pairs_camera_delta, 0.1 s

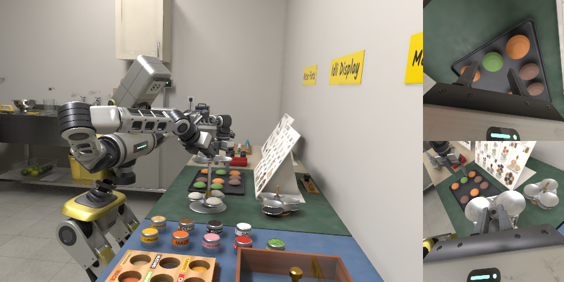R -7 42 1135, 46 47 75, 81 13 -58, 20. L 50 111 1563, -4 98 17, 66 16 -74, 66. Base. Camera 441, 4 -98 -17

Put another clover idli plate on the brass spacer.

R: position x=+0 y=+18 z=+3 grip=-20 | base forward=+0 left=+0 turn_left=+0.0
